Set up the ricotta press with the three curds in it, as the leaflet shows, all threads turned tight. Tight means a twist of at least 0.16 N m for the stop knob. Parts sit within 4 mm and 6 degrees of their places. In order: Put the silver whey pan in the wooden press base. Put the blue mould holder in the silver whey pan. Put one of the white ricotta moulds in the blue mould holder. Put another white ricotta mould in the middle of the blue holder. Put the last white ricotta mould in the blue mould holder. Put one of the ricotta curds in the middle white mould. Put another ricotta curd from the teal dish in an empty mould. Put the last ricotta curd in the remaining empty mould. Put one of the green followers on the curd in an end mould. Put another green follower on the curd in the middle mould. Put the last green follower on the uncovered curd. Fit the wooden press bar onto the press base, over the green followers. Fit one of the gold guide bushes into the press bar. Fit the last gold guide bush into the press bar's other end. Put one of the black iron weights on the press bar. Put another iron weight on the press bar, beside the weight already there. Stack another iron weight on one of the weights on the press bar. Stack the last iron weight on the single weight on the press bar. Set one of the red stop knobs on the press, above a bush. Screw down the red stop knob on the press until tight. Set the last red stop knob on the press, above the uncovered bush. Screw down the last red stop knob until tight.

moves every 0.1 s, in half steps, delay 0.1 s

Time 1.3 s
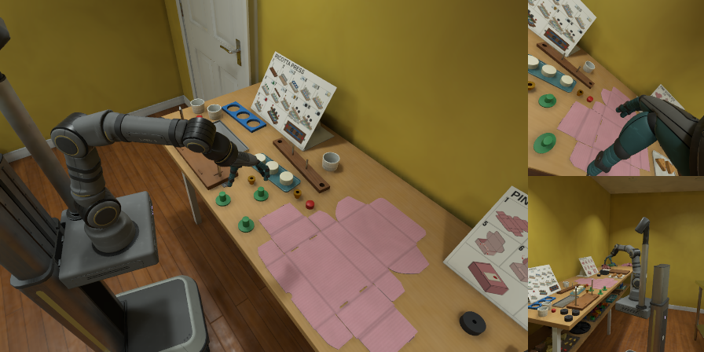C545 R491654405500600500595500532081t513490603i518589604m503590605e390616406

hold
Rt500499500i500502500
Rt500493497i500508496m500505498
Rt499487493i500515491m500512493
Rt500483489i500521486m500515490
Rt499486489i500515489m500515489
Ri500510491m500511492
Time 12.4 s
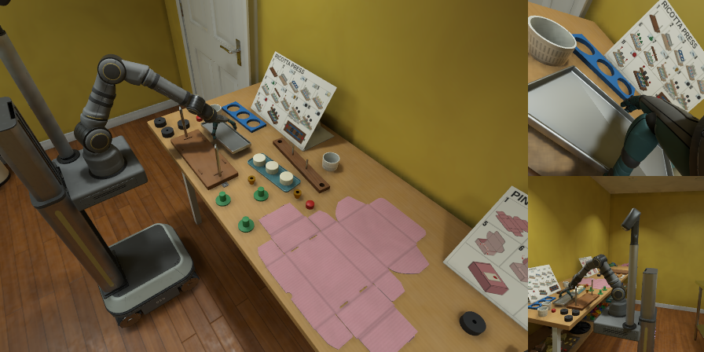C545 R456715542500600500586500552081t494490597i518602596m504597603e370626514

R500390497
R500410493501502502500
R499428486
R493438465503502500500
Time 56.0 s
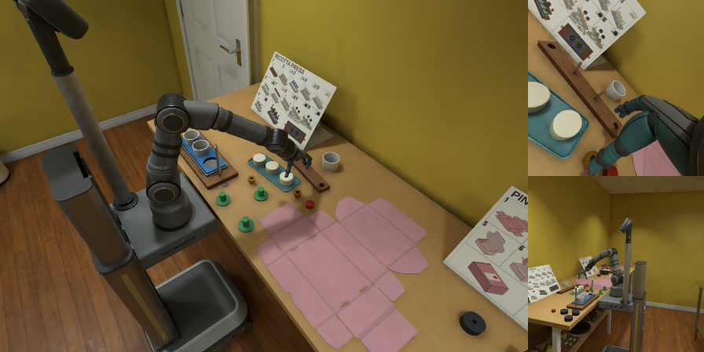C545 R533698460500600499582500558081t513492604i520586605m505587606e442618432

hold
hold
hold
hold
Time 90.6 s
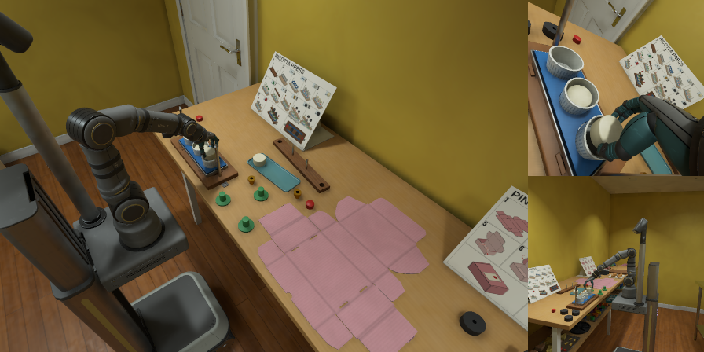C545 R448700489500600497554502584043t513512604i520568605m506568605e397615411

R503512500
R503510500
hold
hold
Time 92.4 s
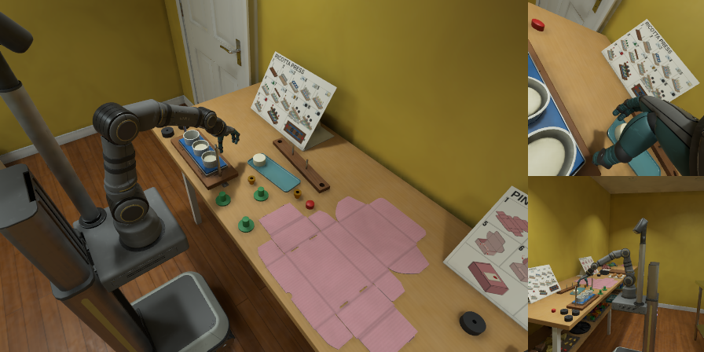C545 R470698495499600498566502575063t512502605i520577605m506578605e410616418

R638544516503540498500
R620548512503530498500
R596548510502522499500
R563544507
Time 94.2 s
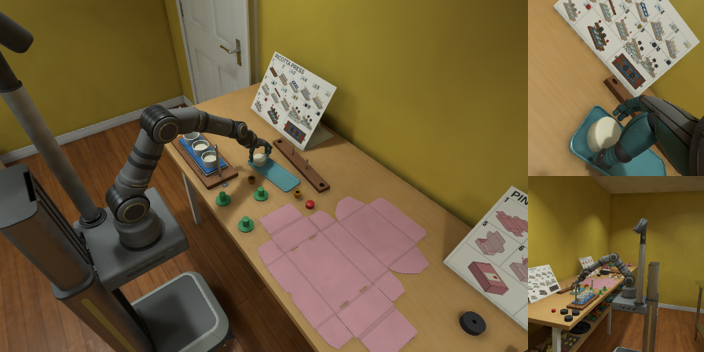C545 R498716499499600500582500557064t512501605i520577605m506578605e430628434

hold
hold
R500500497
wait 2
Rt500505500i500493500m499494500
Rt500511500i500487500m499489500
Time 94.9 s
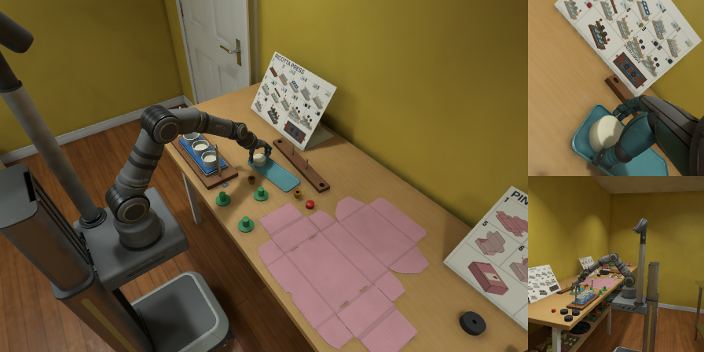C545 R497717499499600500582500557064t512501605i520577605m506578605e431629434

Rt500511500i500487500m500488500
Rt500510500i500494500m500495500
Rt500501500i499500500m500501500
Rt501505500i499499500m500499500
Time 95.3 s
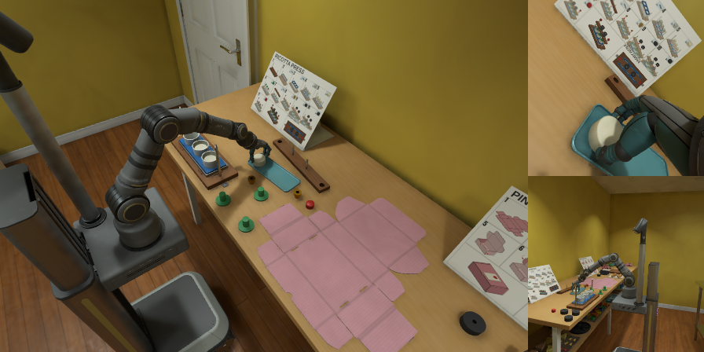C545 R497717499499600500582500557048t512508605i521567605m505568605e431629434

Ri499498500
R500498500i500497500m500497500
R500488500t500505500i500496500
R497476502
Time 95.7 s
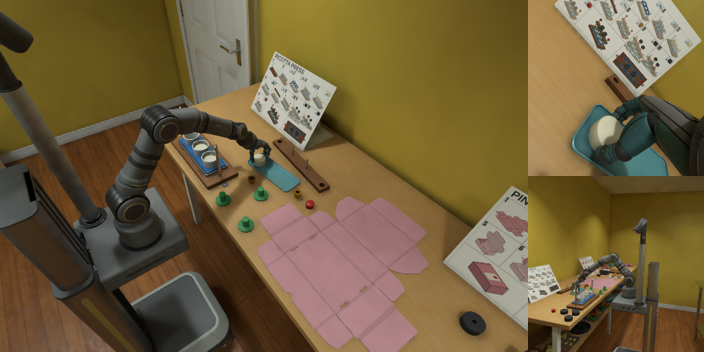C545 R497717499499600500582500557047t513508605i520568605m505569605e431629434

R485460507502498499500
R464450512502494499500
R437442523500490500500
R413436534500484500500
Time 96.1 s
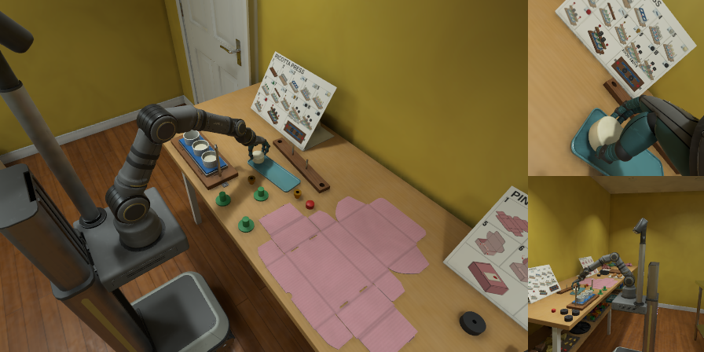C545 R495712500500600501581500558046t513509605i520567605m505568606e428627433

R395438540498478501500
R383442544500474500500
R377448543500470500500t500505499m500497499
R376452544500470500500
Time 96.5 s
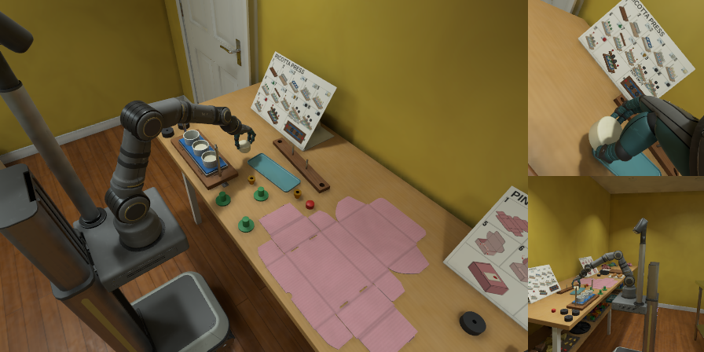C545 R480702506500600500575500566045t513509605i520567605m505568606e420622429

R376458544498470501500t500506499i500496499
R374464546498468501500
R371472545498468501500
R370478547500470500500
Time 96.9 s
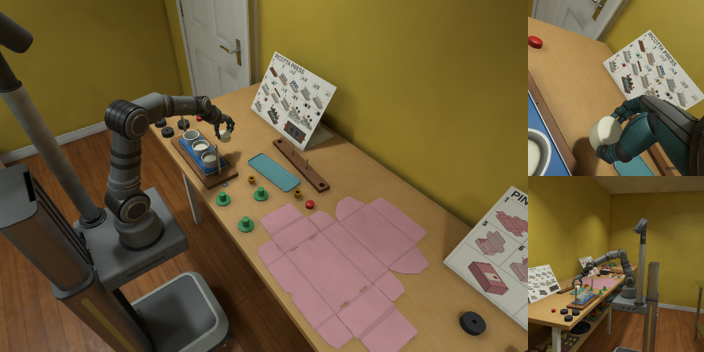C545 R459695513500600500562500578044t513510604i520566605m505567605e413619426

R370486544501472502500
R374496543501476502500
R388504538501480502500
R407512530500484500500
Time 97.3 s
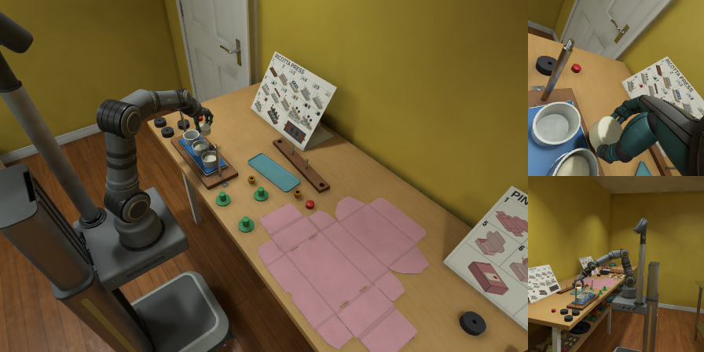C545 R438692521500600500549500587043t512510604i520566605m505567605e408618425

R436518521
R461524512
R482522506500498503500
hold
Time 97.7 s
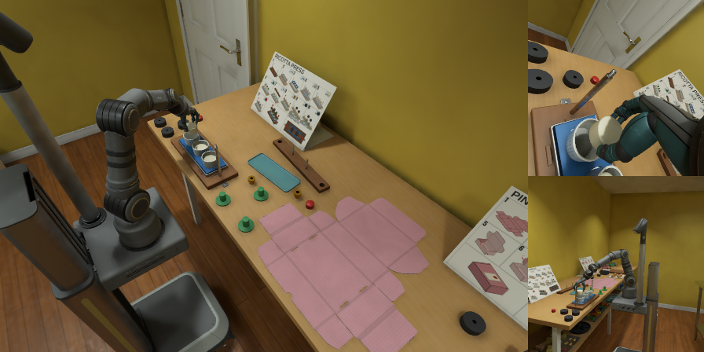C545 R425695525500600500543500590043t512510604i520566605m505567605e407618428

hold
hold
hold
R502502496
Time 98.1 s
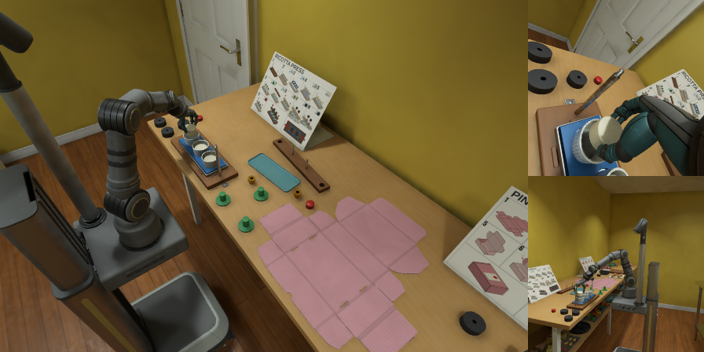C545 R424697525499600500542501591043t512511604i520566605m505567605e407619429

R502506496497500500500
R502510496
R503512498
R502512499
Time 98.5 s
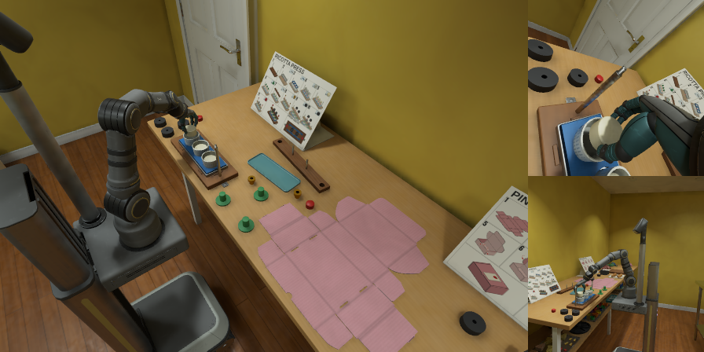C545 R424698525500600499542501591043t512511604i520566605m505567605e407619429

R502512499
R502512499
R502512499
R502512499
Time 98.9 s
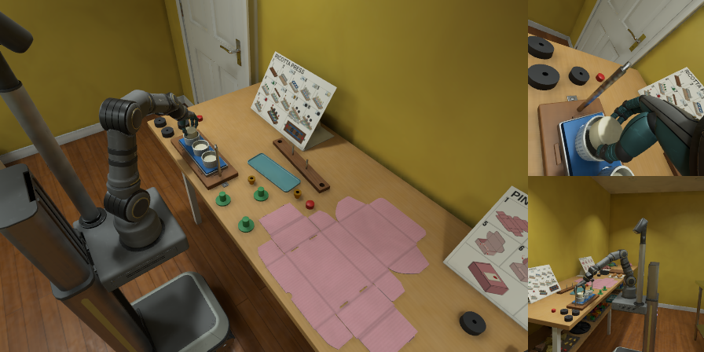C545 R424700525500600498542502591043t512511604i520566605m505567605e408619430

R502512499
R502510499
R502508499
R502506499
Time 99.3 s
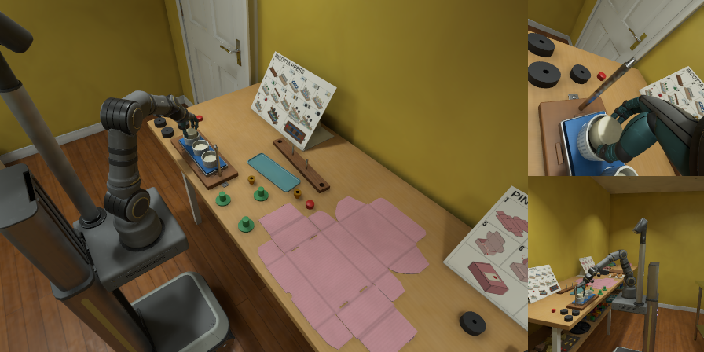C545 R424702525500600498542502591043t512511604i520566605m505567605e408619431

hold
hold
hold
Rt500503500i500498500
Rt500501500i500499500m500499500
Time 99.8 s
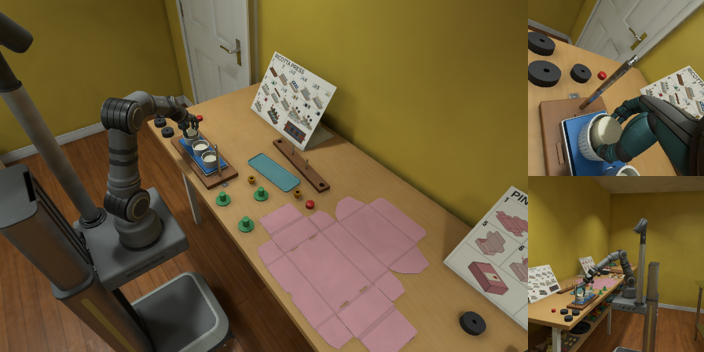C545 R424703525500600498542502591043t512511604i520566605m505567605e408620431

R502496499t500499500i500501500m500501500
R503492498t500499500m500502500
R505478496t500498500i500502500m500502500
R508460494t500498500i500503500m500503500
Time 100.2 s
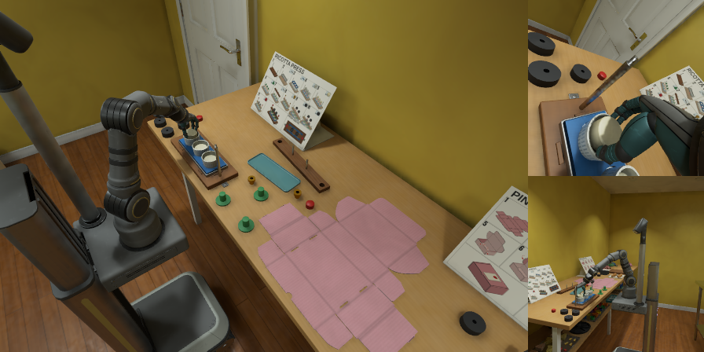C545 R424703525500600498542502591046t512509604i520567605m505568605e408619431

R518440481500498500500t500495500i500507500m500506500
R529426463500496500500t500495500i500507500m500506500
R538422441500492500500m500505500
R540426424500490500500i500503500
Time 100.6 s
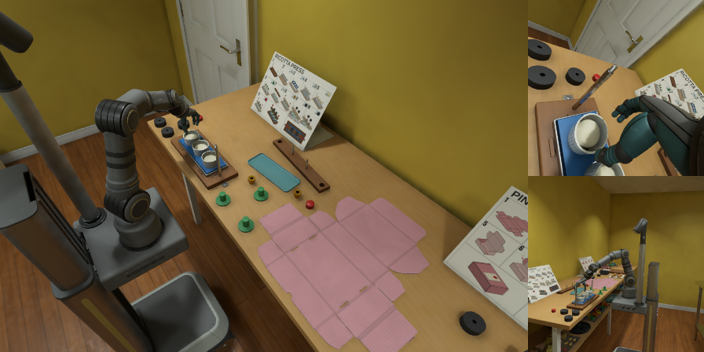C545 R427693521500600499541501591057t512505604i520574605m505574605e407618426

R537440409500486500500
R534450399500486500500
R531464386500484500500
R531474376500482500500
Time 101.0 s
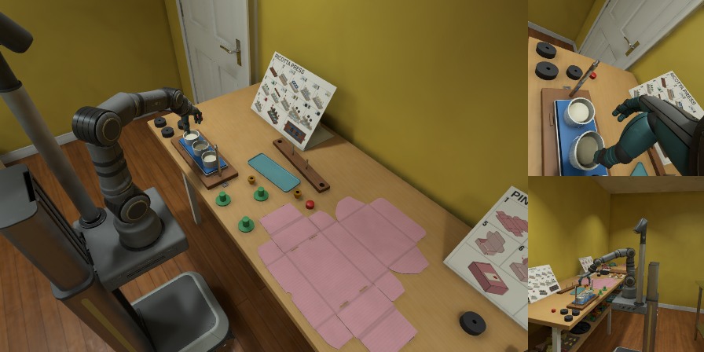C545 R433684507500600499535501594060t512503604i520576605m505576605e400615413

R531488369500480500500
R534500366501480502500
R537512367500480500500
R542522367500480500500
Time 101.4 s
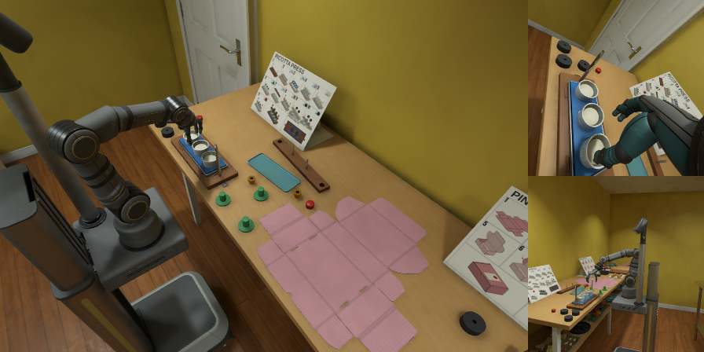C545 R438682486500600500525500597060t512503604i520576605m505576605e390616400

R549532372498480501500
R555540378498482501500
R562548387498482501500
R570556397497484500500
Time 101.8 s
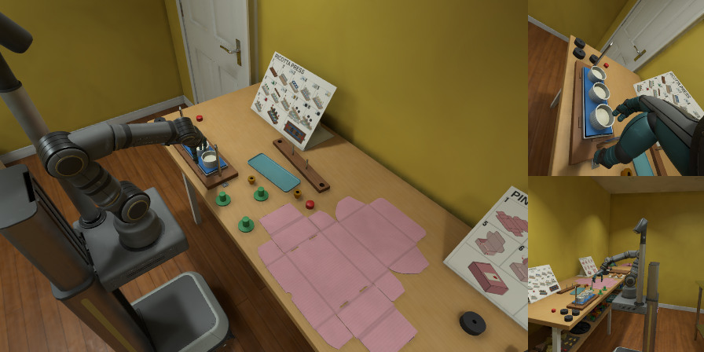C545 R446686465500600501515499599060t512503604i520576605m505576605e387618391

R578566411497484500500
R582574423497486500500
R572580440
R559580458
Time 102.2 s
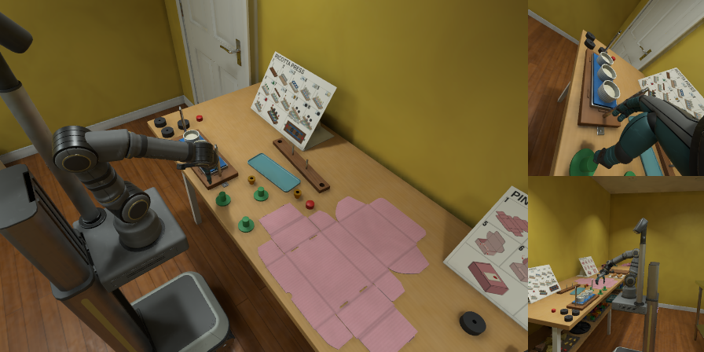C545 R458697451500600501506499600060t512503604i520576605m505576605e394617394

R537572477499498498500
R522560489
R509540496
hold
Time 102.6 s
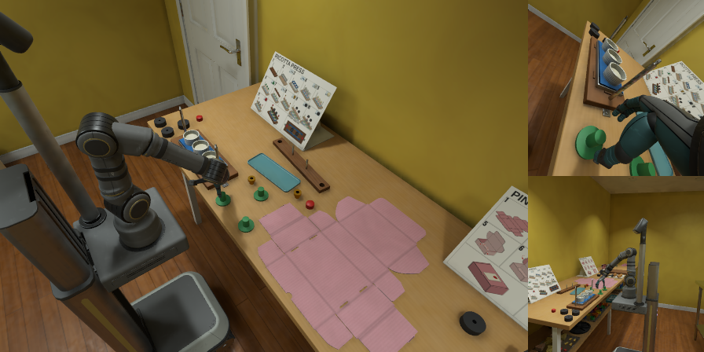C545 R464708447500600500504500600060t512503604i520576605m505576605e404615405

hold
hold
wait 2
R501512502t500504500i500495500m500497500
R500522503t500506500i500493500m500492500
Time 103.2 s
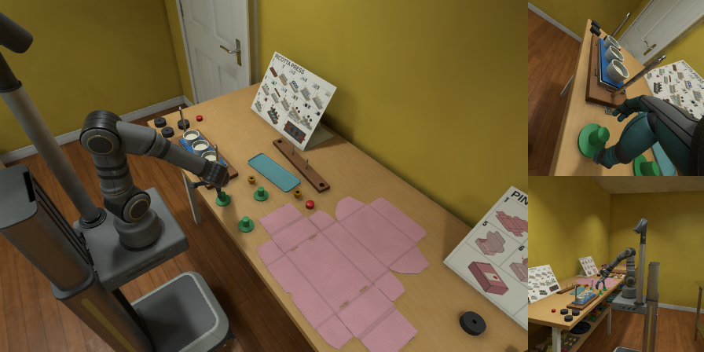C545 R464710447500600500504500600060t512503604i520575605m505576605e405615407

R500530503t500506500i500493500m500490500
R500530500t500506500i500494500m500495500
R502526499t500505500i500495500m500496500
R502520499t500501500i500499500m500499500
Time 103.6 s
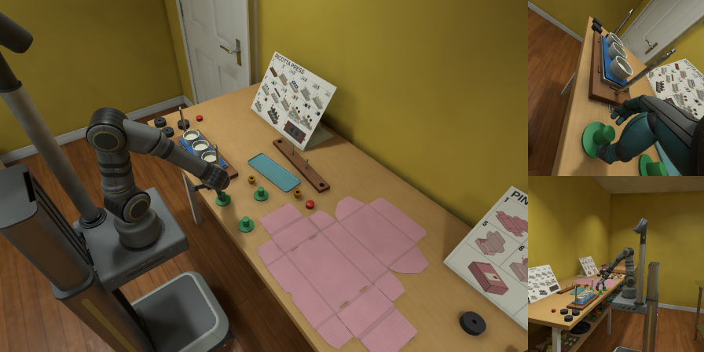C545 R463714447500600500504500600044t512511604i520567605m505567605e408615410

Rt501505500i499498500m500497500
Rt501500500i499500500m500499500
Rt500505500i500497500m500497500
Rt500501500i500499500m500500501
Rm500501500
Rt500499500m500501500
